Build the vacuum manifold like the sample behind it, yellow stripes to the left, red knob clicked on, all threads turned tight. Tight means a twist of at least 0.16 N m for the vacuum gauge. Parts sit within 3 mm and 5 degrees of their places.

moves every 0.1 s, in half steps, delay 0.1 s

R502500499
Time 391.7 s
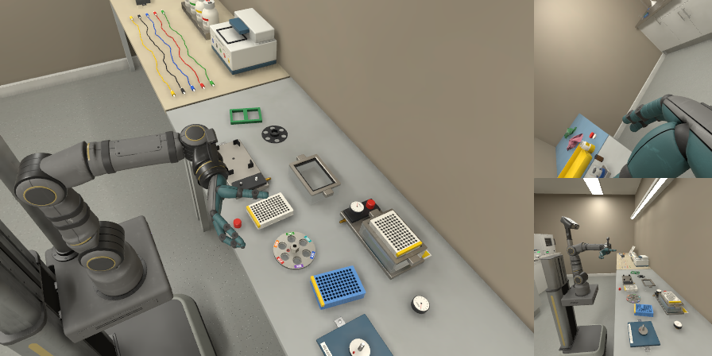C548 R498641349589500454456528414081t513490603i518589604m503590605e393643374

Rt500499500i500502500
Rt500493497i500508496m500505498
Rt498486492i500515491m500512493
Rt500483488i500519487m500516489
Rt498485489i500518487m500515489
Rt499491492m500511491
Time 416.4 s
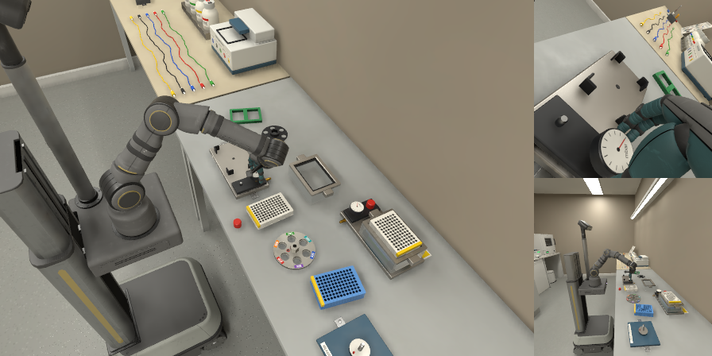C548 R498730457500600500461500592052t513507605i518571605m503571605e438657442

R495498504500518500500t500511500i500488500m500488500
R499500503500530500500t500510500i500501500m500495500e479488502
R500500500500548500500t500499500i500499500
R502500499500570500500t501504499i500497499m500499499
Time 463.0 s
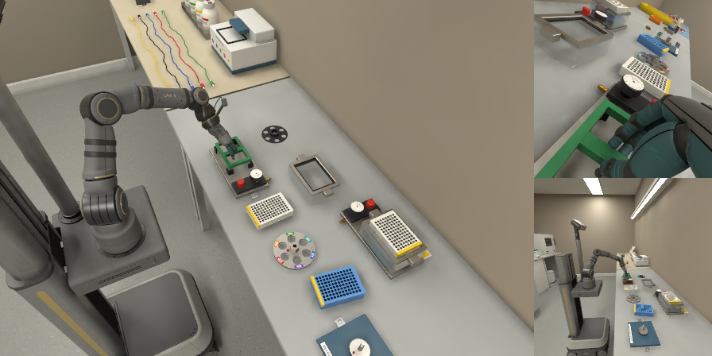C548 R476731485528595514546500411011t513526604i518549605m504549606e394660452

R500502500508504505500
R499506498
R500510500505504502500
R501510497
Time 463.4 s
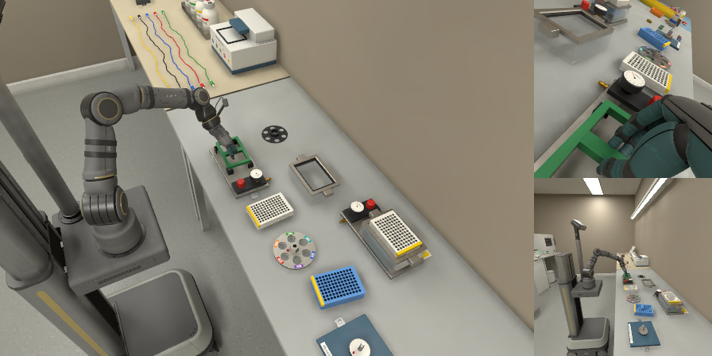C548 R476731485526595517545504411011t514525604i518549605m503549605e394659451

R502506495
R502506495497500499500
R501508497492500497500
R502512499
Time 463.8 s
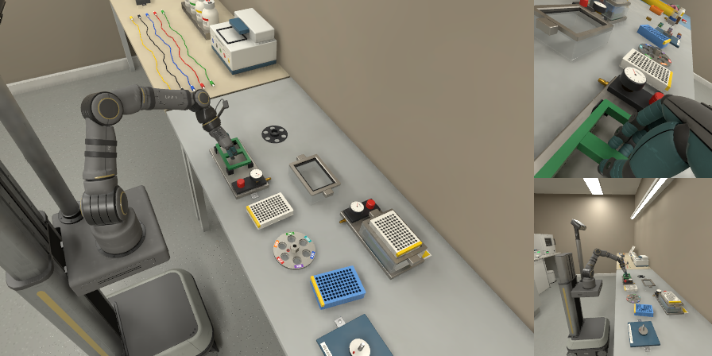C548 R476733485527595516544503410011t514525604i518548605m503549605e394660452

R502514499495500498500
R501514497
R501514497
R501512497
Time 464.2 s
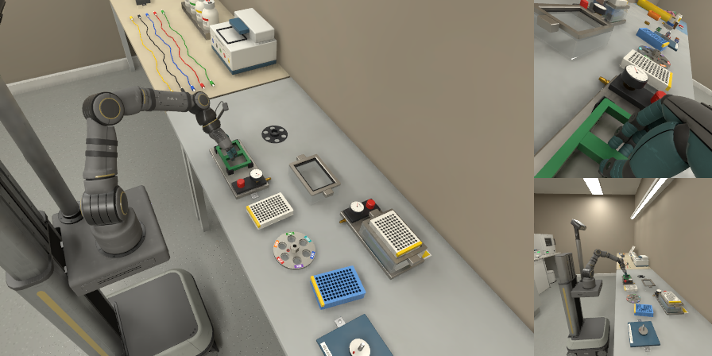C548 R476736485528595514544500410011t514525604i518548605m503549605e394662454

R502512499499500498500
R502512499
hold
hold
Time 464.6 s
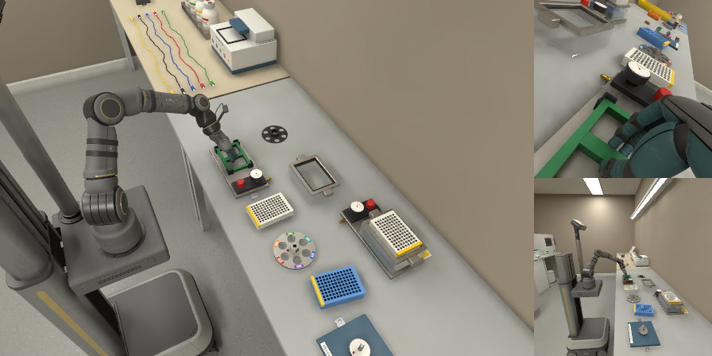C548 R476738485529595513544499410011t514525604i518548605m503548605e394663455

hold
Rt501514496i499492497m500495498
Rt500503499i500498499m500499499
Rt500499500i500501500m500501500
Rt500499500i500502500m500502500
Rt500498500i500502500m500502500
Rt500498500i500502500m500503500
Rt500494500i500508500m500510501
Ri500508500m500512501
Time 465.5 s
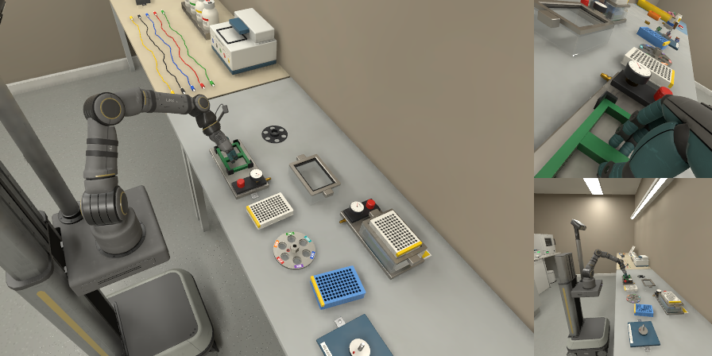C548 R476738485529595513544499410017t513522605i518551605m503551604e394663455

Rt499497500m500512501
Rt499500500m500510500
R502498499t499500500i500503500m500508500
R502490499t500494500i499507500m500511500
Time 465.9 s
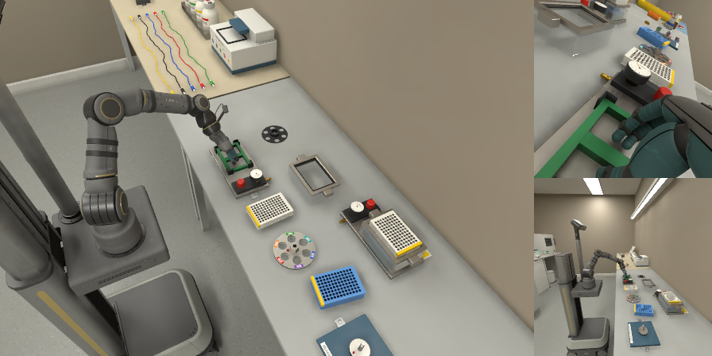C548 R476738485529595513544499410031t513518605i518559605m503564605e394663455

R503480497t500489500i499513500m500516499
R506458489t500484500i500516500m500514500
R514442475501500497500t500482500i500518500m500512500
R529432452502502495500t500481499i500518499m500512501
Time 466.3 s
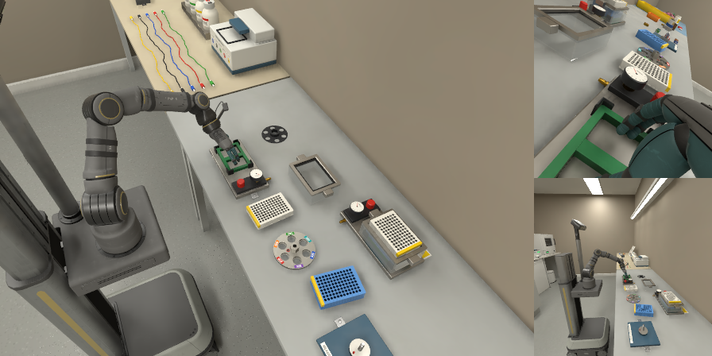C548 R477732484529595513544499410062t513504605i518576606m503580605e394661452

R544438430503504492500t500481496i500518496m500514498
R561456402505506490500t500482493i500517493m500517494
R572474382505506485500t500486493i500513493m500514494
R578488369506506483500m500509495
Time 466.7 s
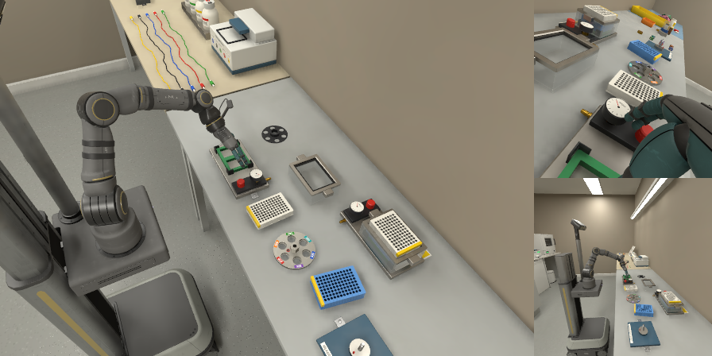C548 R484724473533593515542499409081t513484601i518594601m503595602e394656447

R581496366506506483500t500496497
R583500365506506483500m500501499
R583502365506506483500
R583502365506506483500
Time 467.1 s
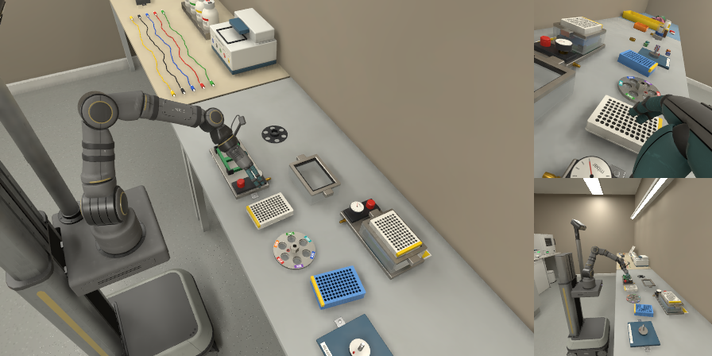C548 R500723448544588517539499408081t513478597i518600598m503601598e399652441

R583500365507506484500
R583500365507506484500
R583500365505506485500
R583502365505506485500
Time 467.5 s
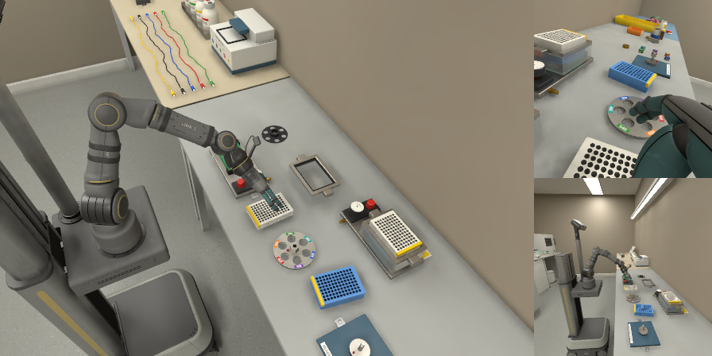C548 R512723428551584519536499407081t513478597i518600598m503601598e404652440

R585500364505506485500
R586500366506506487500
R585500364504506488500
R583500365505506490500
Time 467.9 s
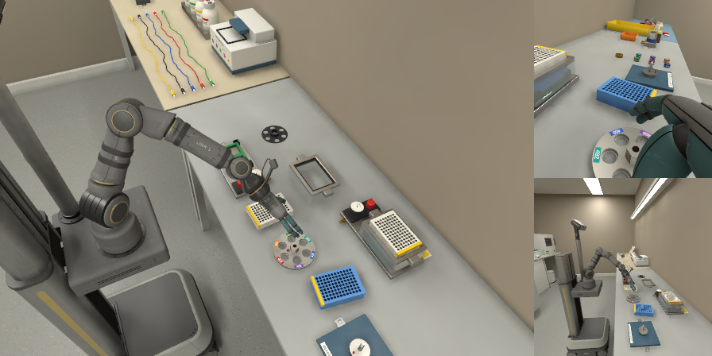C548 R528723403559579519532499405081t513478597i518600598m503601598e421655434

R583502365505506490500
R586502366505504490500
R585502369505504490500
R579506377505504490500
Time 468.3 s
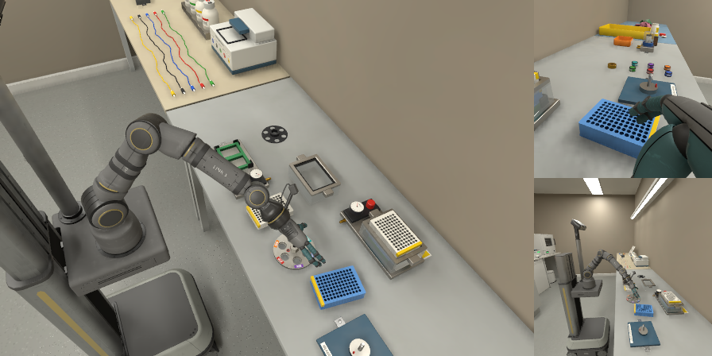C548 R540723384563575519530499404081t513478597i518600598m503601598e431658425

R571516389503506490500
R556534412503504492500
R542548437
R525548465
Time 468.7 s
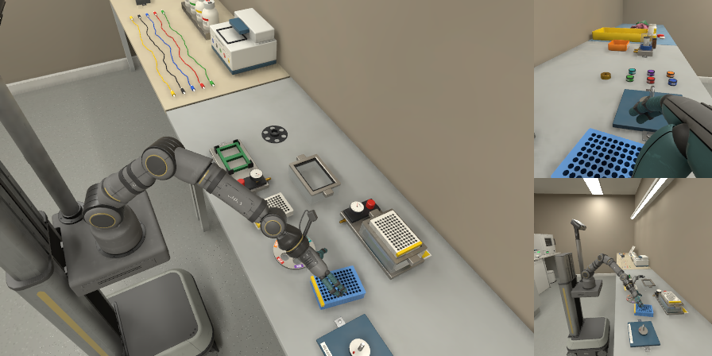C548 R552728364567572519527500404081t513478597i518600598m503601598e444667409

R513538484
hold
R502508499
hold
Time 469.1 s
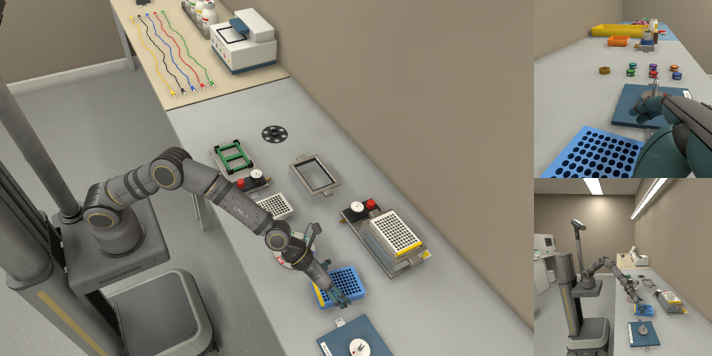C548 R554732362567571519527500404081t513478597i518600598m503601598e447670407

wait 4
R499500503
hold
hold
hold
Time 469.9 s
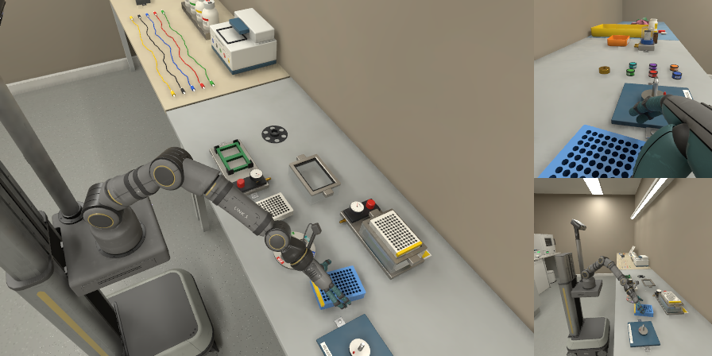C548 R554733362567571519527500404081t513478597i518600598m503601598e447670407

hold
R501512502499502498500t500505503i500494503m500495503
R501524502
R501538502i500495503m500495503
R500540500i500497502m500495503
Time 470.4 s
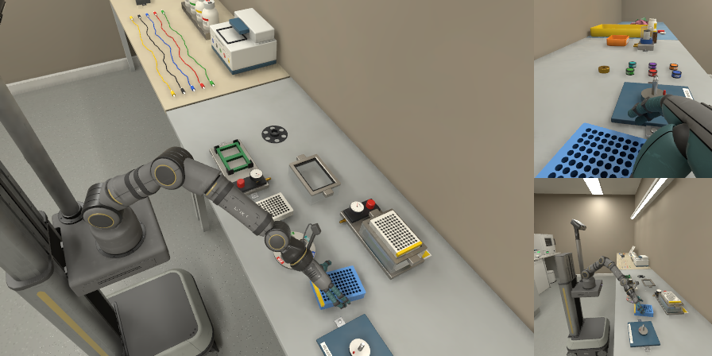C548 R554735363568571518526500403081t513482599i518595600m503597601e448672409

R500536500i500497502m500495503
R500524500t500501501i500496503m500495503
R499512498t500502501i500496502m500495502
Rt500503502i500495503m500495502
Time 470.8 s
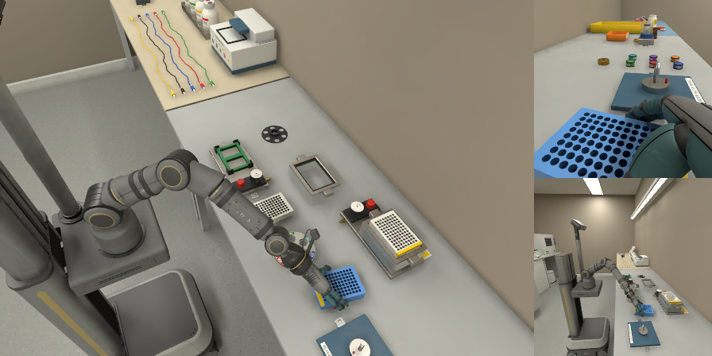C548 R554740363568571518526500403081t513483600i518593602m503593604e450675410

Rt500499500i500499501m500495501
Rt500498499m500496500
Rm500495500
Rm500495500
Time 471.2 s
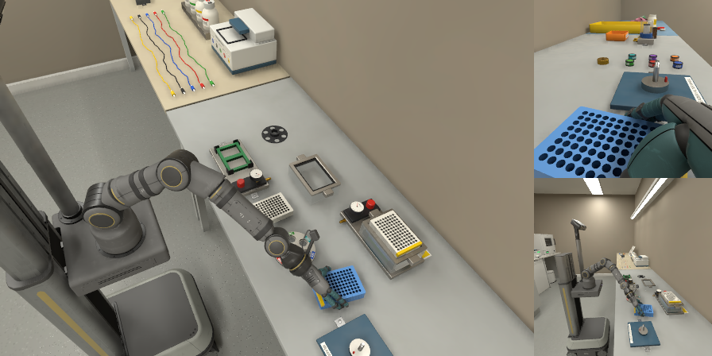C548 R553741362568571518526499403081t513482600i518593603m503587605e450675410

Rm500495500
Rt500502500i499497501m500499500
Rt500508502i499493502m500499500
Rt500515504i499489503m500496500
R501498502t499518505i499488503m500494500
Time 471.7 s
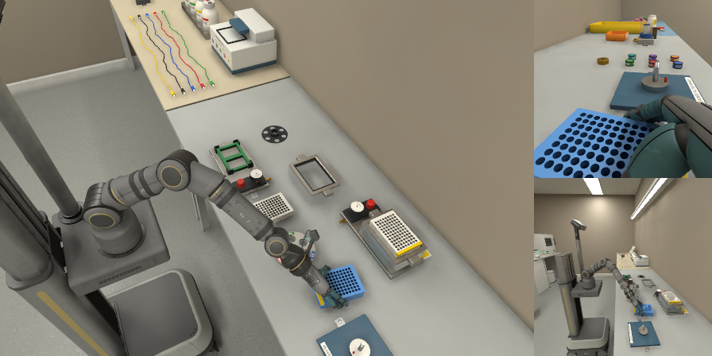C548 R553741362568571518526499403081t514485600i518589604m503583605e450675410

R501492502i499488503
R499476503502502499500
R492454507502506499500t499513503
R477432518500516500500t499512502m500493500
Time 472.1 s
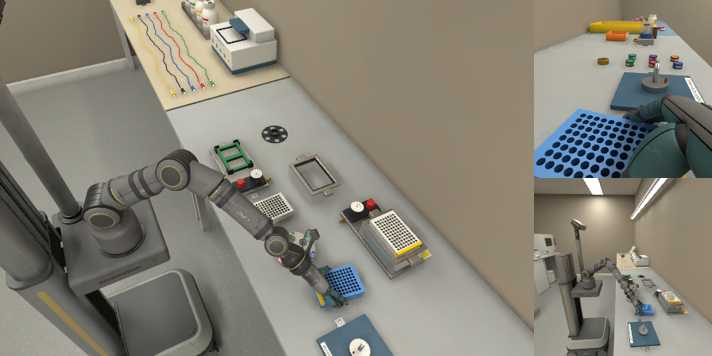C548 R553740363568571518526500403081t513488602i518589604m503583605e449674410

R457418534500530500500e461462577
R432420552500546500500e450468616
R411430569500562500500t498509502e439482637
R393448580500574500500
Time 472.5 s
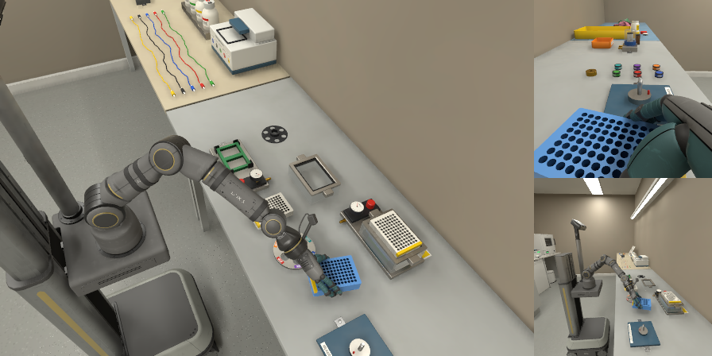C548 R548728367570571509512500401081t514490603i518591604m503584605e444668420

R384466588498580501500
R381480591497584499500
R380490594497586499500
R381496591498586501500
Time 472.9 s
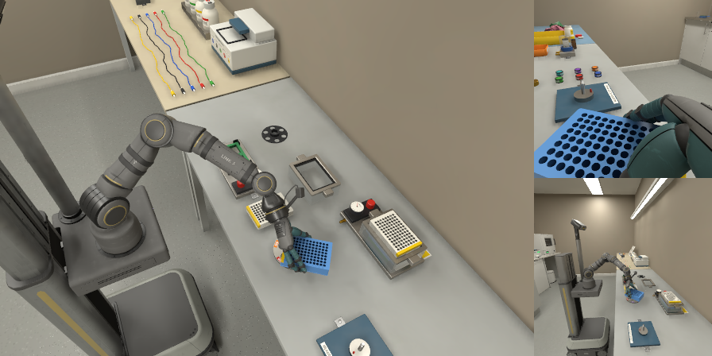C548 R527721381566571475464500407081t513487602i518591604m503584605e431671446

R383500590500584500500
R390500583501578502500
R406500573500570500500
R427500556499554503500
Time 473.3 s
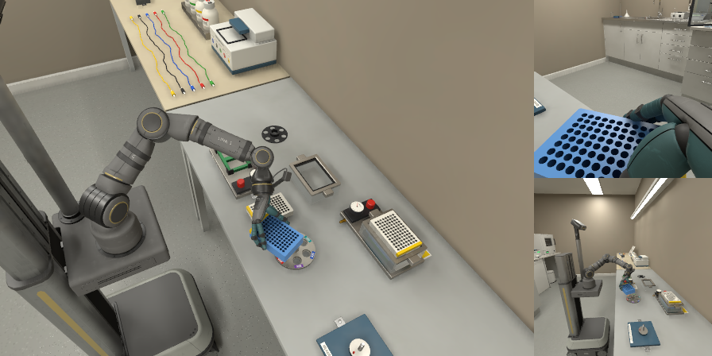C548 R507721395548571448426501432081t513487602i518591604m503584605e427675453

R451500540499538503500
R470500522501524502500
R485500510t498510502m501492501
hold
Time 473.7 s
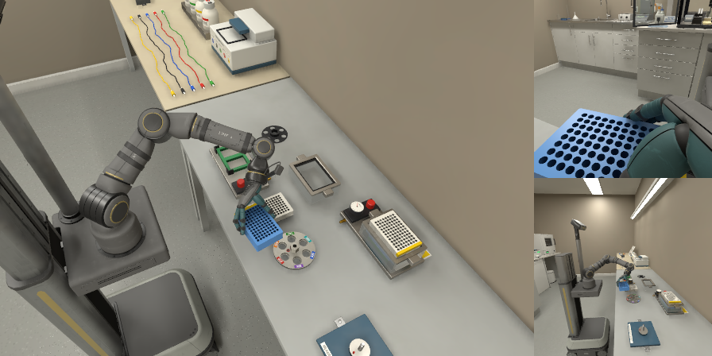C548 R499721401536571439414500449081t513487602i518591604m503584605e427677454

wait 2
R502500499
hold
B501503500
B502510500
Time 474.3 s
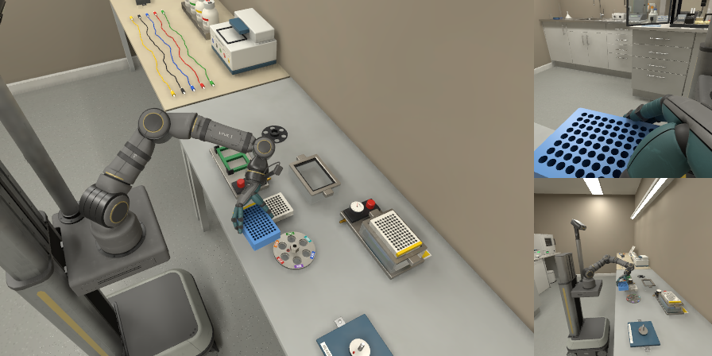C548 R498721401535571439413500451081t513487602i518590604m503585606e427677455

B504521500
B506533500
B509544500
Rt499509501i499485504m501491500 B511553500
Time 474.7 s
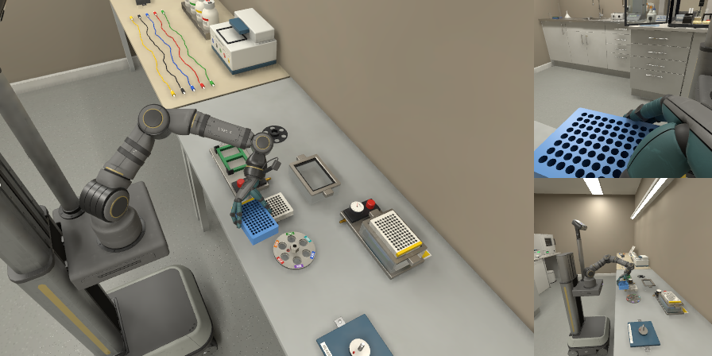C548 R495721410534571439413500451081t513487602i518590604m503585606e424677466

B513561500
B513566499
B514570499
B514572500
